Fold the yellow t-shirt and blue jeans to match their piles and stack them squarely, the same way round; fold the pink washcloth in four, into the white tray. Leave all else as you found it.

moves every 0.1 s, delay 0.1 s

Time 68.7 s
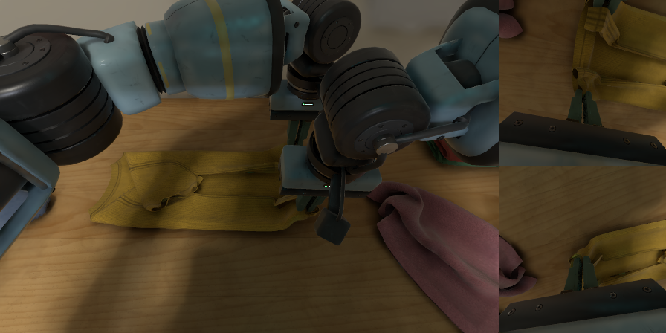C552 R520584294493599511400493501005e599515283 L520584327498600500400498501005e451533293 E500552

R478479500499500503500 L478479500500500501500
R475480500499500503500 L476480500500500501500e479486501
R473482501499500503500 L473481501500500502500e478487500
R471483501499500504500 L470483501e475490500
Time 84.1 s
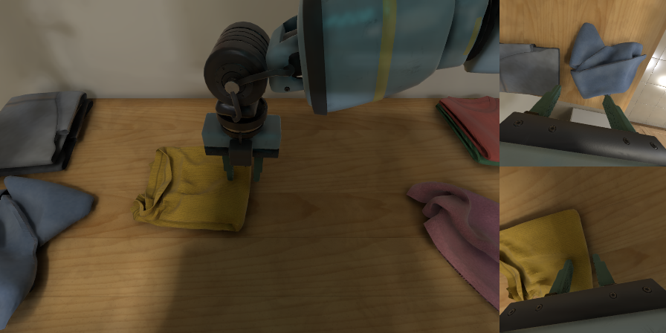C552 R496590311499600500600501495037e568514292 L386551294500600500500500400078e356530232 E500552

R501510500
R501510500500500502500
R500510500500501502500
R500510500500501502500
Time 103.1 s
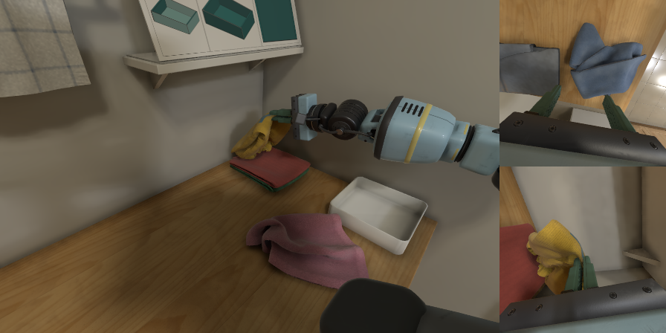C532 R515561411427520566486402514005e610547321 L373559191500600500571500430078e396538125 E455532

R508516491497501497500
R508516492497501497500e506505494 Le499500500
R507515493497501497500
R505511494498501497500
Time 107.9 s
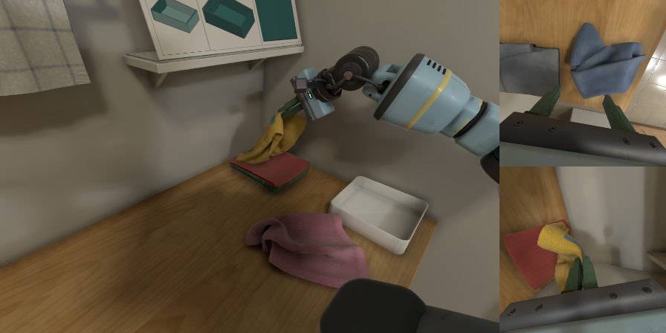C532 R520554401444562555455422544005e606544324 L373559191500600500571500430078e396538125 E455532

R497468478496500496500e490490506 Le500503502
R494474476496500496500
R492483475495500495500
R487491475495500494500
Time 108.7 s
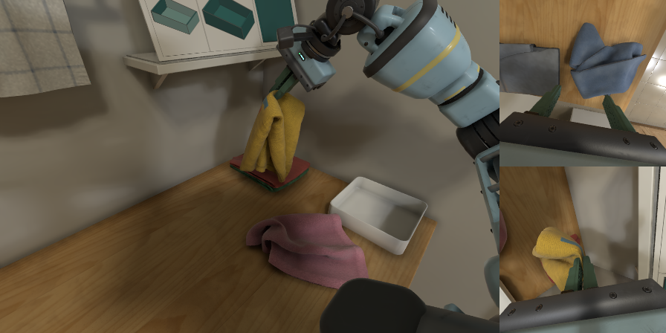C532 R511537381454576545446435554005e595537330 L373559191500600500571500430078e396538125 E455532

R472498467494499494500e477483508
R472499467494499495500
R473498467495500495500
R474499468495500494500
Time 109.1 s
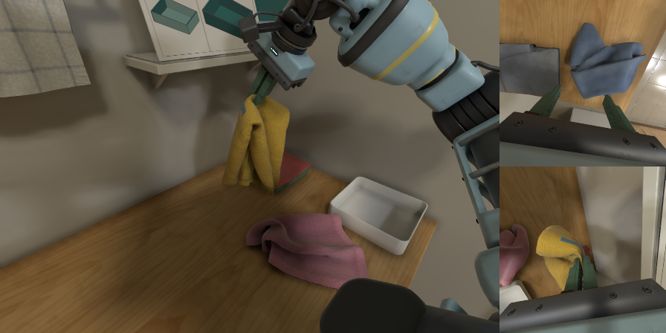C532 R499536366460584538440445559005e585530334 L373559191500600500571500430078e396538125 E455532

R475499468494500494500
R478499469494500495500
R482499470494500495500
R487500470494500494500
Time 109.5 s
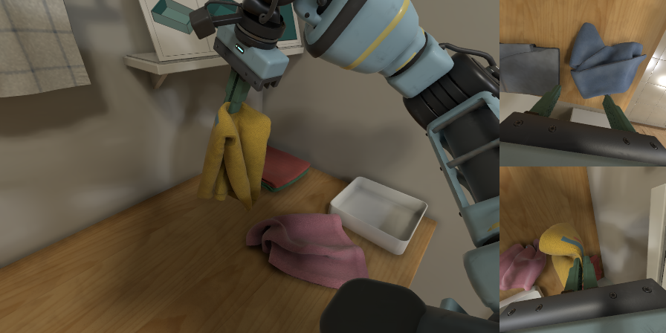C532 R488536352468590531436456563005e573524336 L373559191500600500571500430078e396538125 E455532

R490501469494500494500e482488499
R494502466494500494500
R497502464494499494500
R500503463494499494500
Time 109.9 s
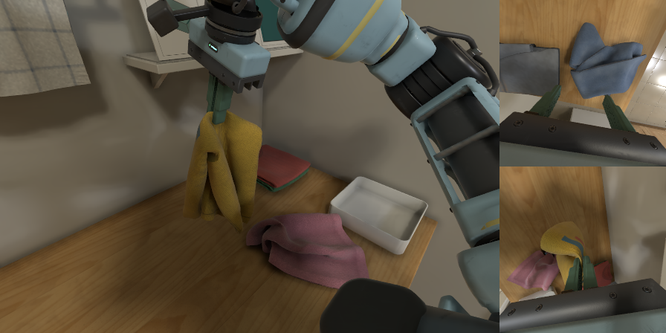C532 R484536338476594523433467567005e564519336 L373559191500600500571500430078e396538125 E455532

R502504463494500494500
R504504463494500494500
R505504464494500495500
R507504466495500495500e493492497
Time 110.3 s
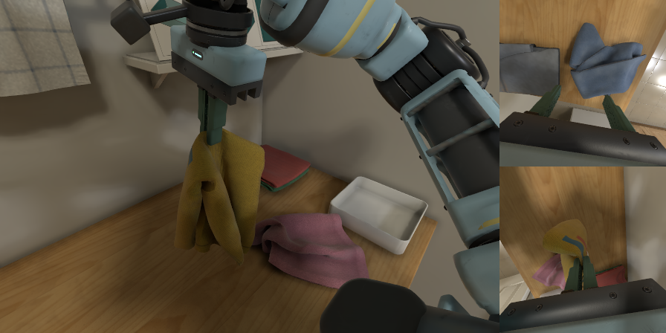C532 R484537322485598514430479568005e559516336 L373559191500600500571500430078e396538125 E455532

R507504467495500494500e494491497
R507505470495500495500
R507505473495500495500
R507506475496500496500
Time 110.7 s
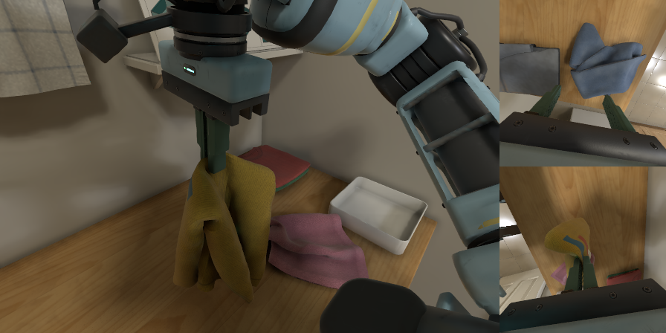C532 R487540307492599507429489570005e556514335 L373559191500600500571500430078e396538125 E455532

R507506477497500497500
R508508478497500498500
R508509479
R508510482499500499500
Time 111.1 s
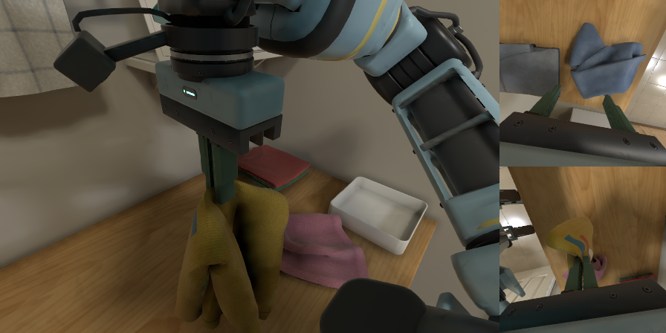C532 R491543297497600502429496570005e553513334 L373559191500600500571500430078e396538125 E455532

R507510483499500498500
R507509484498500498500
R505509488e501498499
R497511498
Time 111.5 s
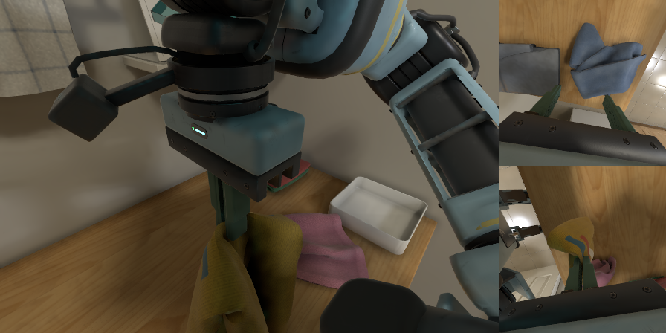C532 R494547289499600501429499570005e552513334 L373559191500600500571500430078e396538125 E455532

R488513509
R482516517
R479519520
R476522521500500500500
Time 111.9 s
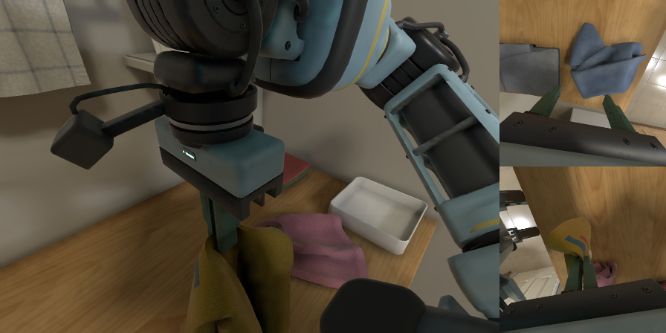C532 R490553291500600500429500570005e551516335 L373559191500600500571500430078e396538125 E455532

R474524522
R473526524e489514504
R473528526e489513503
R472529527e488515503
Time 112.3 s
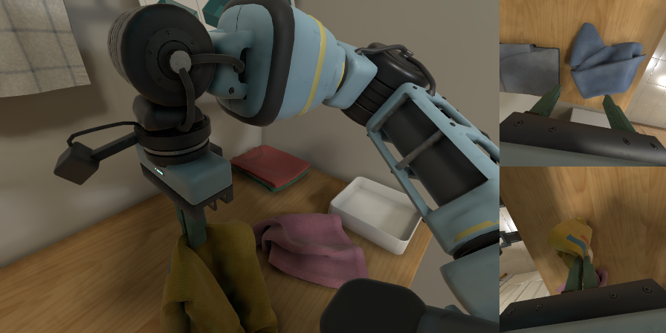C532 R479563301500600500428500570005e545522337 L373559191500600500571500430078e396538125 E455532

R471530527500500501500e486515502
R472531527
R472530527
R473531526
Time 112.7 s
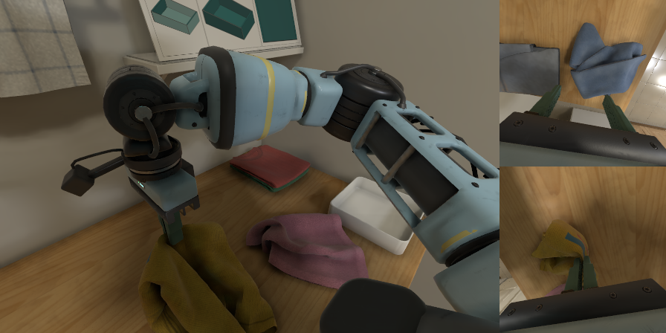C532 R467577313500600500429500570005e539529338 L373559191500600500571500430078e396538125 E455532

R473530525
R474528525
R475526524
R478524521
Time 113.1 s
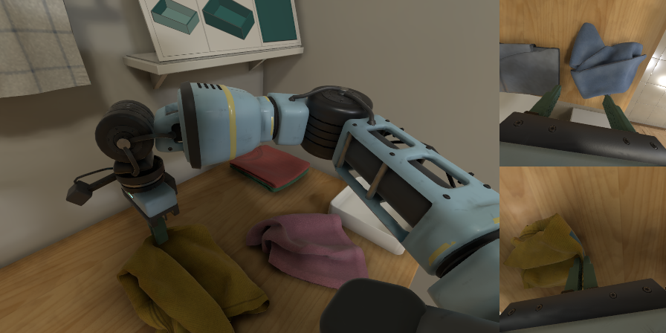C532 R455590324500600500429500570005e531537337 L373559191500600500571500430078e396538125 E455532

R480523519
R482519517
R485515514
R492509508
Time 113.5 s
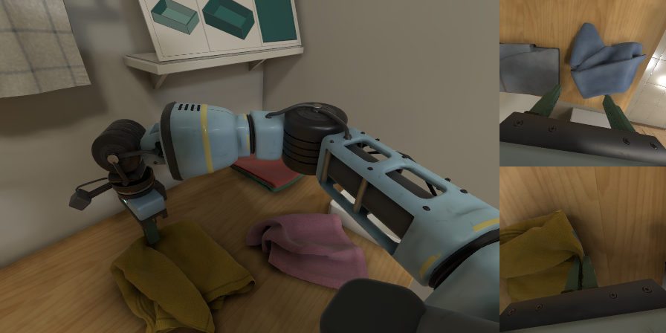C532 R446600333500600500428500570005e523542335 L373559191500600500571500430078e396538125 E455532

R497503503
hold
hold
hold
E511507
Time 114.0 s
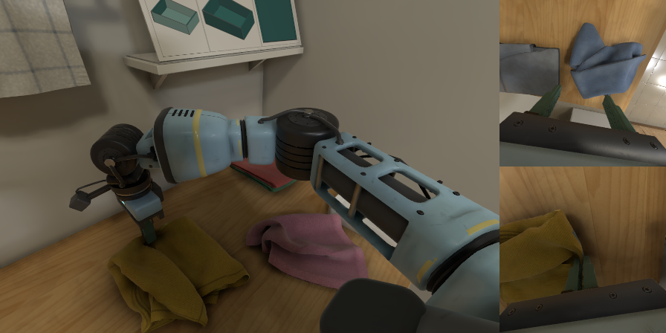C532 R444602335500600500428500570005e521544334 L373559191500600500571500430078e396538125 E455532

E536525
E565547
E585561
E585561
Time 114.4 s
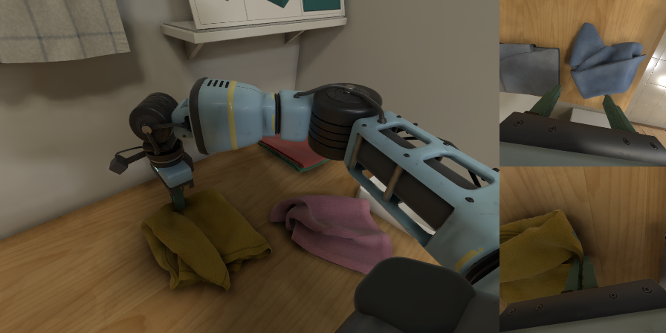C539 R464599344500600500441500581005e539540330 L369556214500600500558500419078e380535145 E465539

E562544
hold
hold
hold
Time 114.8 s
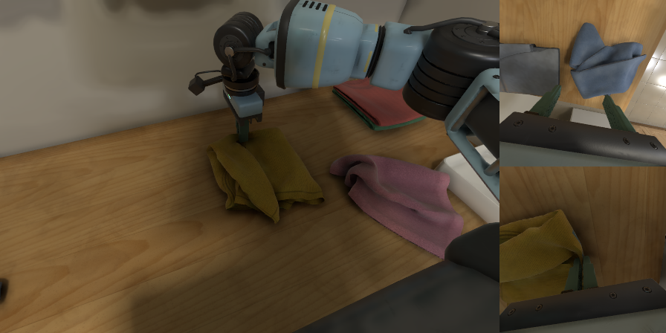C550 R496595351500600500464500593005e565536318 L370552250500600500535500406078e364531181 E480550

hold
hold
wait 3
L510500503500498500500
L520500507500495500496
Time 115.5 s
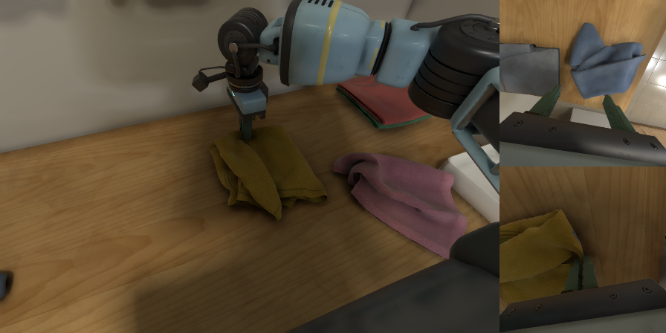C550 R497595351500600500465500594005e566536318 L371552251500600500535500406078e363531182 E480550

L526500510500493500500
L528501511500492500494
L531502512500492500500
L534502512500491499495
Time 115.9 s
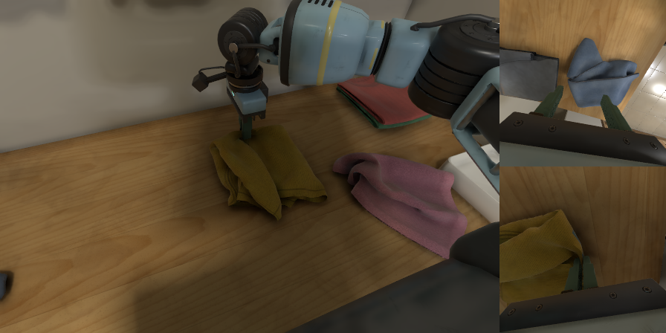C550 R497595351500600500465500594005e566536318 L382552256499600501545501411070e363529187 E480550

L537502513500490499500
L539503514500490499495e504489526
L541504515499490499500e504488526
L542504516500489500495
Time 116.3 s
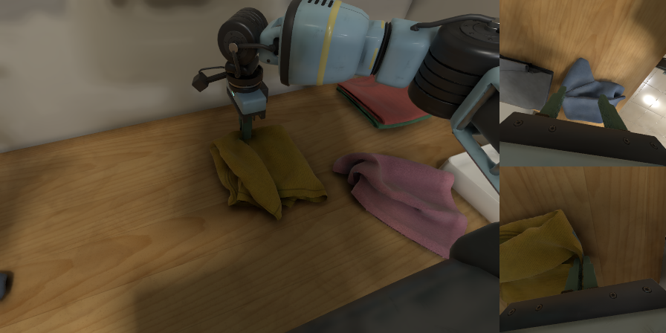C550 R497595351500600500465500594005e566536318 L399553262500600501557501418060e364526197 E480550

L543504516500488500500
L543505516500488499495
L544505516500488499500
L545506516500488499500e517488538
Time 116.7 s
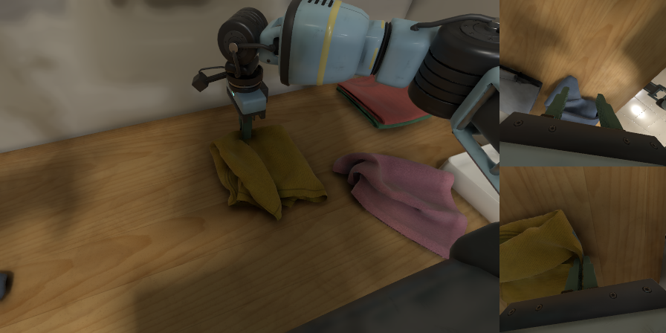C550 R497595351500600500465500594005e566536318 L418555269500600500571500430050e367522211 E480550

L545507516500488500500e518487536
L545507515500488500495e521489537
L544508515500488499500e523491536
L544510514500488499500
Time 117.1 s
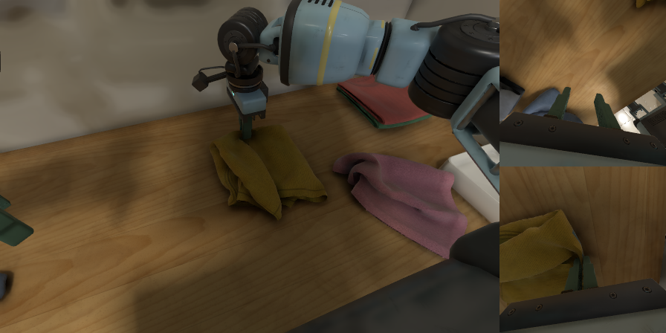C550 R497595351500600500465500594005e566536318 L438558276499600500583501444045e375517228 E480550

L543511512500488499500
L542511511500488500496
L541512511500489500500
L540513510500490499500e529496526
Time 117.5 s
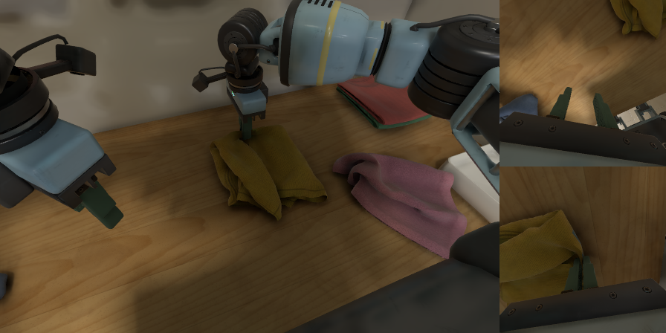C550 R497595351500600500465500594005e566536318 L456563281499600500591501459041e387515243 E480550

L537512509500490499500
L534511508501491500496
L532511507501492500500
L529511507500492499500
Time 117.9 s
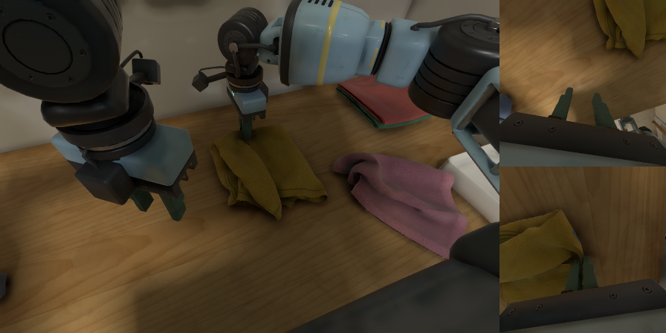C550 R497595351500600500465500594005e566536318 L472568285499600501596501473037e399513254 E480550

L525510506500493499500
L521508505500494500500
L513505503
hold
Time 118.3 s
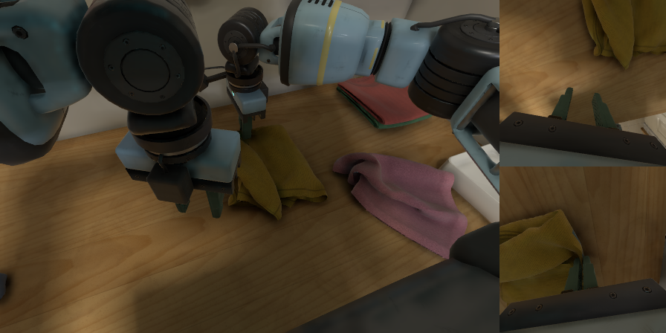C550 R497595351500600500465500594005e566536318 L483572288499600500599501483037e409514261 E480550

hold
hold
R496500498500497500500 L495497498500501500500
R491501496500494500500 L491495497500503500500e491496494
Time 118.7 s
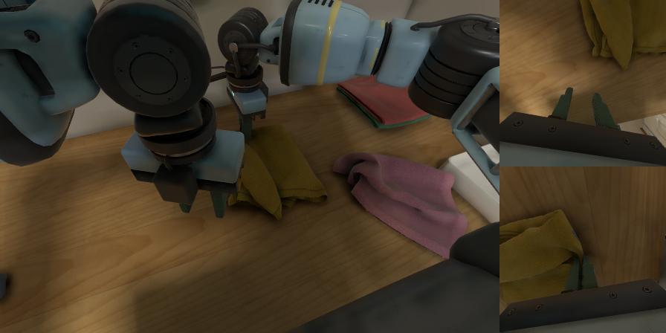C550 R497595351500600500465500594005e566536318 L483573288500600500598500483037e410515261 E480550

R487501495500492500500 L488494496500504500500e488495492
R486501495500492500500 L486495496500505500500
R486501495500491500500 L485494496500506500500
R486501495500490500500e489497499 L485494495500506500503
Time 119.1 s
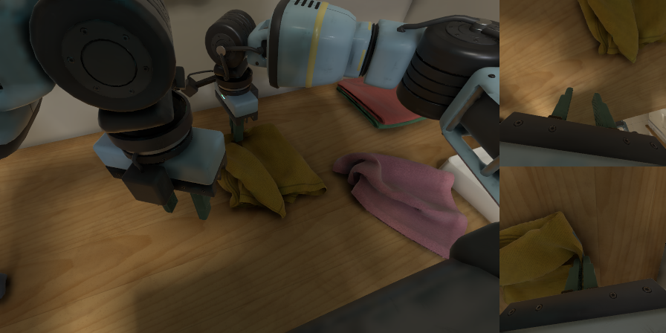C550 R491595349500600500454500589005e562536318 L477570286500600501597500476037e406513258 E480550

R484501494500489501500 L483493494500505500500
R484500494500489500500 L482493494500506500504
R484501492500488500500 L482494494500507500500
R483501490500487500500 L481494495500507500500
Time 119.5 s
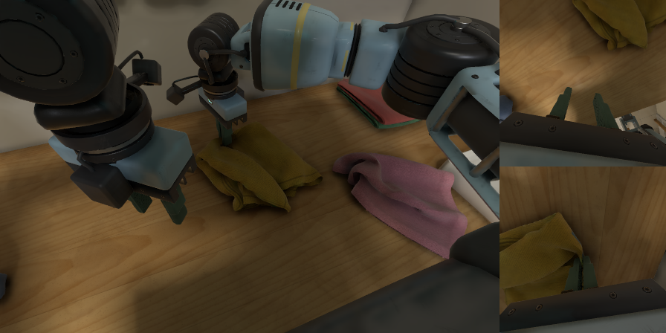C550 R484595346500600500440500580005e556536317 L470567283500600501595500467041e399513254 E480550

R484501488500487500500 L479494494500507500500
R484500487500487500500 L479494494500507501503
R485500485500486500500 L479494493500507501500e484499485
R486500485500486500500 L478494493500507500500e483499483
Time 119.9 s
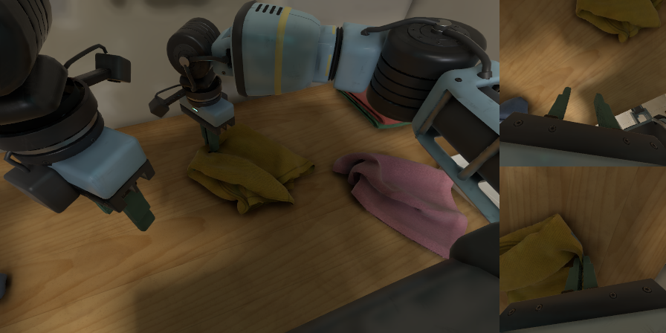C550 R477595341500600500425500566005e550536317 L461564281500600501590501457044e392514249 E480550

R487500485500486500500 L477495493500508500500e483502483
R487500485500486500500 L477496494500508500504e484503483
R488500483500485500500 L477497494500508500500
R490500483500485500500 L477497493500508501500
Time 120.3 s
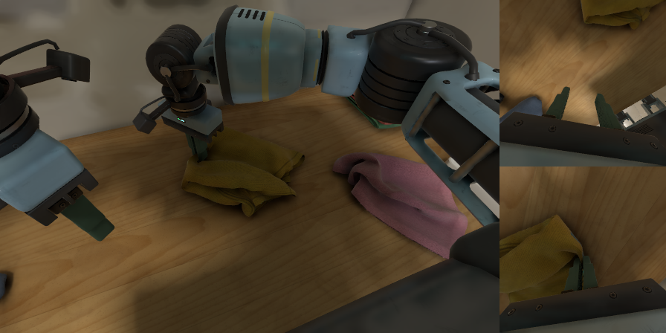C550 R471595334500600500412500548005e546536316 L451562278500600501585500447048e384515241 E480550

R491500483500485500500 L477498493500508501500
R492500482499485500500 L476498493500508500500
R492500481499486500500 L476499493500507500500
R493500481500486500500 L477500493500506500500
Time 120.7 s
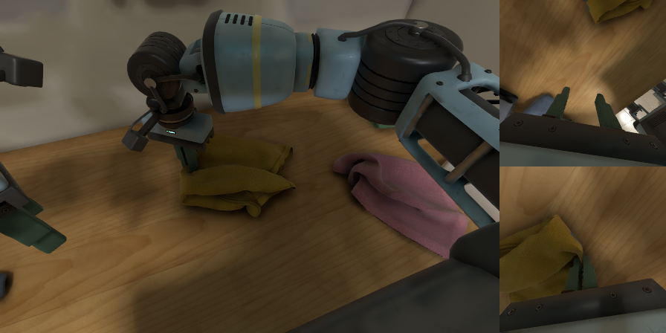C550 R467595326500600500404500527005e543536315 L441561274500600501577500437048e377518233 E480550

R494500481500485500500 L477501494500506500500
R495500481500486500500 L477501494500505501500e490502481
R495501481500486500500 L478501494500505501500
R496501481500486500500 L479500494500505500500
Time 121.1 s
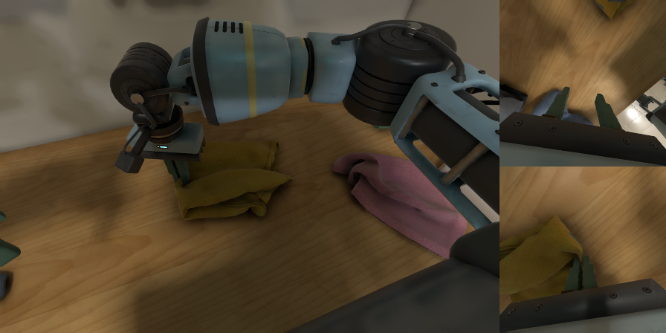C550 R465595318500600500400500505005e542536315 L431562272500600501572501430048e372521224 E480550

R497500481500487500500 L479501494500505500500
R497500482500488500500 L479501494500505500500
R498500483500488500500 L480502495500505500500
R498500483499488500500 L481502495500504501500
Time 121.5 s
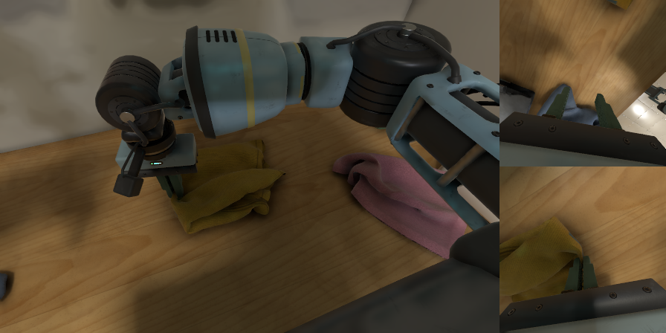C550 R463596310500600501401500486005e540536314 L421562269500600501566500425048e368523216 E480550

R498500483499489500500 L482502495500504501500
R499501484500490500500 L484502496500504500500
R500501485500491500500 L485502496500503500500
R500501487500491500500 L485502496500503500500
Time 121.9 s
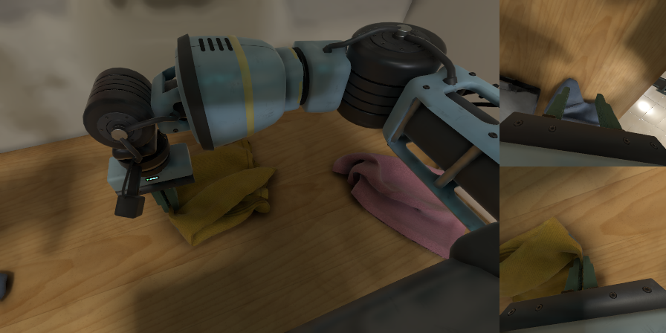C550 R463596303500600500405500470005e539536314 L414563267500600501561501421048e366526209 E480550

R500500488500492500500 L486503496500503500500
R500500489500494500500 L489503497500503500500
R500500493500496500500 L494501499
Re500497500
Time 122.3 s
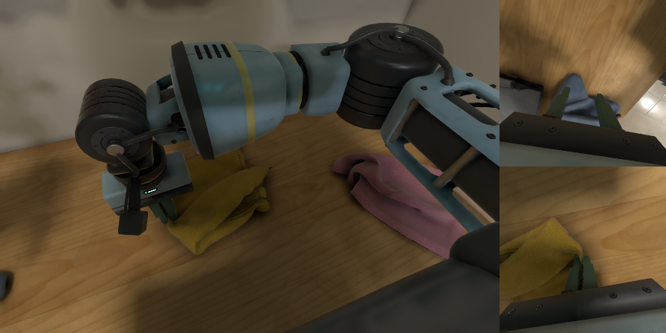C550 R463596298499600500409500459005e538536314 L409564266500600501558500418048e364528204 E480550

L500500500e500497498
hold
hold
hold
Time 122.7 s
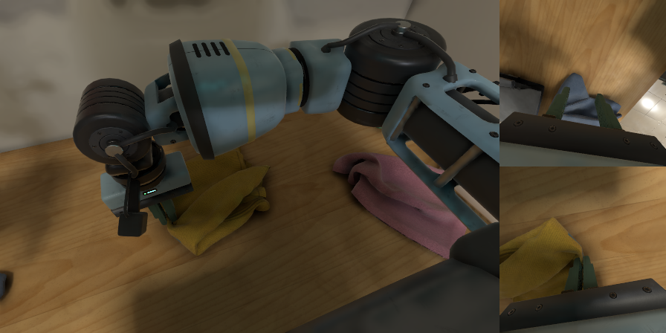C550 R463595297499600500409500459005e538535313 L408564265500600501558500418048e364527204 E480550

E510502
E531505
E553507
E560508
E545506
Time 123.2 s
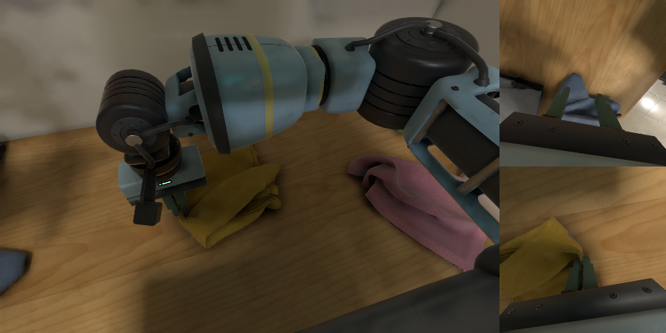C551 R470595301499600500405500469005e546535309 L413563275500600501549500413048e363527218 E486551

hold
hold
hold
hold
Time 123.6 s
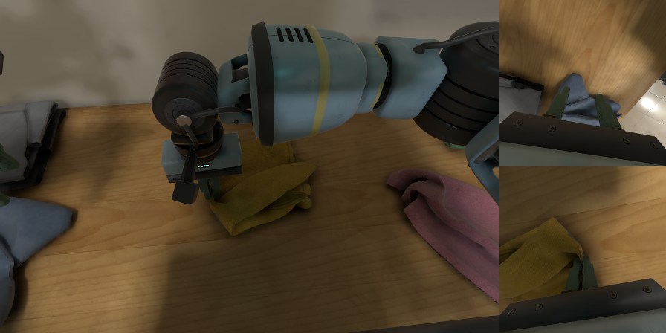C552 R482595305500600500401500484005e558534301 L421563288501600501535500406048e363526239 E495552

hold
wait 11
R498500503500502500500
R496500505500504500500
R495501508500505500500
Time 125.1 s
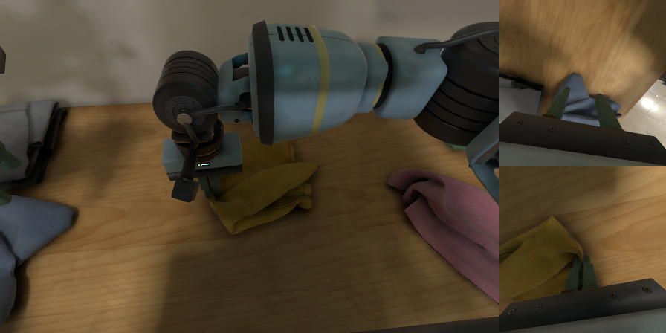C552 R482595306500600500401500486005e558534301 L421563288500600501535500406048e363526240 E495552

R495501510500505500500
R495501512500506500500
R495500512500507500500
R496501512500507500500
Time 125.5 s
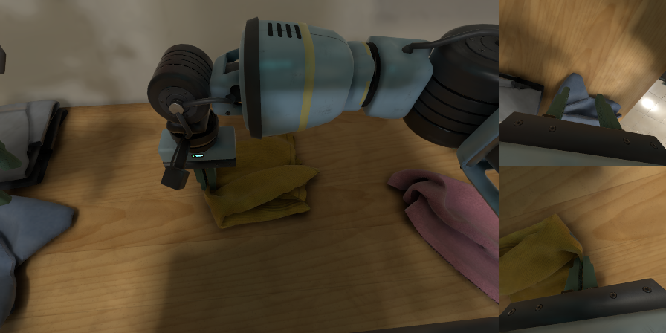C552 R479595310500600500400500495005e556535301 L421563288500600501535500406048e363526240 E495552

R496501513500506500500
R497502512500505500500
R498501509500504501514
R498501505
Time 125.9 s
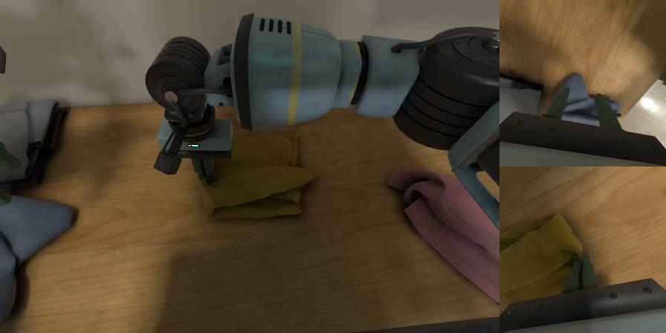C552 R478595316500600500400500503007e553535301 L421563288500600501535500406048e363526240 E495552

R496500502501501500520
R494499500
R493498500500500500504
R490495500
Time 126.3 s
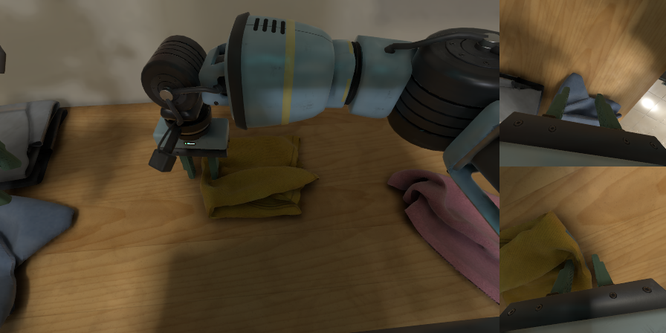C552 R476595316500600500400500505036e551536300 L421563288500600501535500406048e363526240 E495552

R488491500
R489482500
R493475501
R503474504500502500500
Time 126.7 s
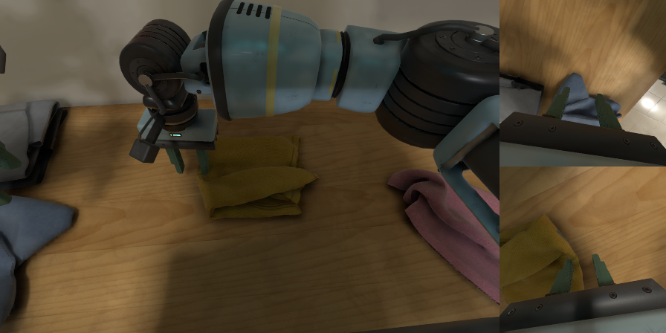C552 R471589316499600500400499505036e547534299 L421563288500600501535500406048e363526240 E495552

R513477508500504500500
R521475512500505500500
R525474513500505500500
R529479513500506500500
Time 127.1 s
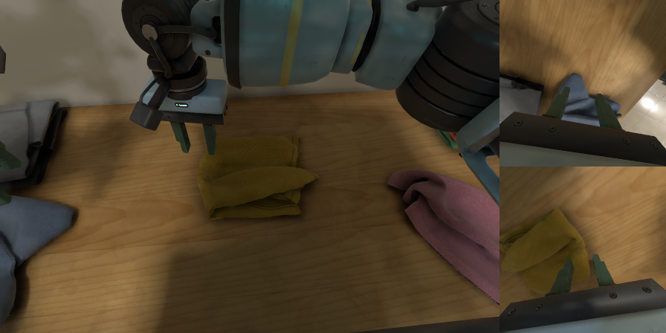C552 R478578320499600500401499511036e551528300 L421563288501600501535500406048e363526240 E495552

R532486514500506500500
R537493515500504500500
R540498514500503500500e535497499
R542501514e534497498
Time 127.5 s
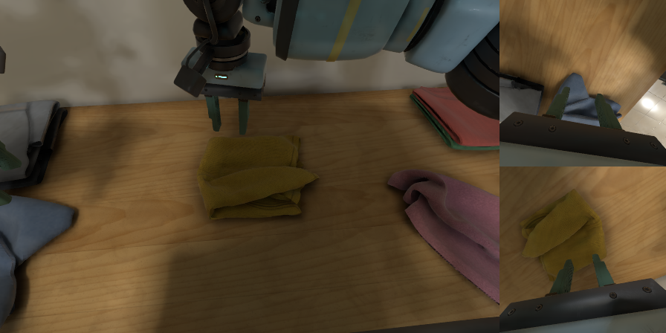C552 R493573327499600501402499518036e563525300 L421563288501600501535500406048e363526240 E495552

R544500514500502499500
R546501514499502499500
R546500514500502500500
R546500512500502500500
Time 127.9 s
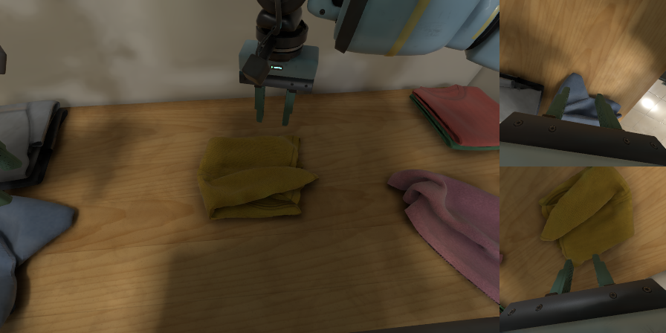C552 R512573333500600500402500521036e579525299 L421563288501600501535500406048e363526240 E495552

R546500511500502500500
R543500510500502500500
R540500509500502500500
R536500507
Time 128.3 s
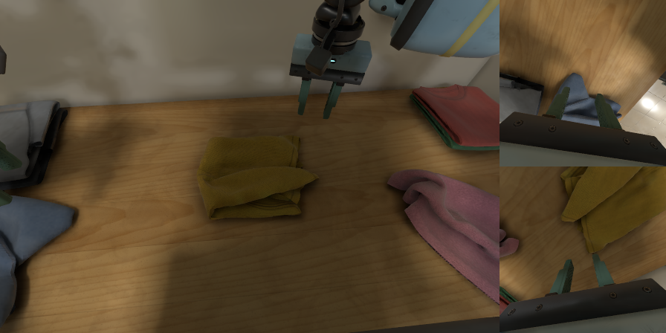C552 R532573338499600500403499524036e594527295 L421563288501600501535500406048e363526240 E495552

R530500505500501499500
R517500503
hold
hold
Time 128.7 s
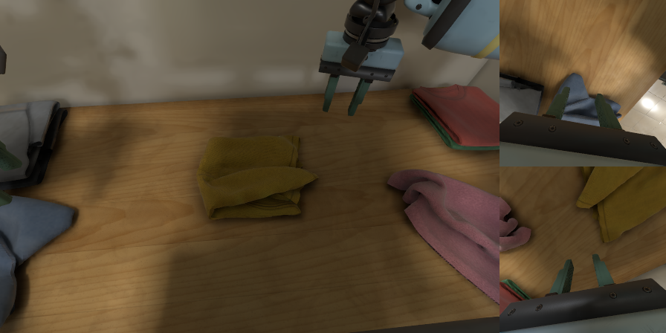C552 R542573339500600500403500525036e601528291 L421563288500600501535500406048e363526240 E495552

hold
R503501502500508500500e501498500 L506501500500498500500
R505501504500515500500 L512502501500497500500
R505501504500517501500 L515503502500496500500
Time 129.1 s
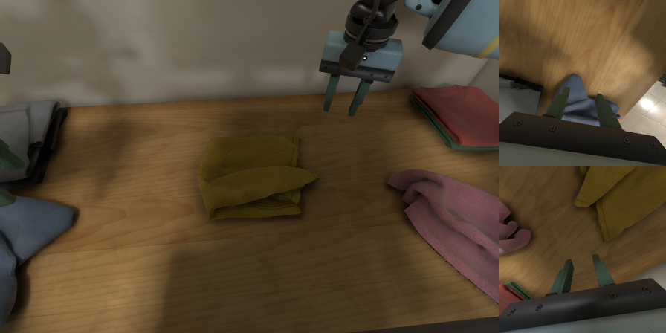C552 R543574340500600500406500533036e602527291 L423563288500600501536500407048e363526241 E495552

R504502504500518500500 L516503503500495500500
R504501504500518500500 L517503503500495500500
R503501504500518500500 L518504502500494500500
R503502503500518500500 L519504502499494500500
